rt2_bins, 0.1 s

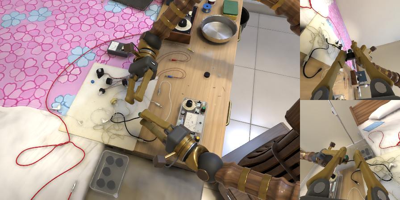R 561 -384 151, 66 74 -7, 50 -51 -70, 21. L 558 -319 126, 33 -94 -3, -5 -4 100, 21. Camera 703 -27 731, -26 -47 -84, -88 48 0

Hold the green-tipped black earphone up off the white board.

0 128 128 128 128 133 129 201 128 128 127 132 114 125 231
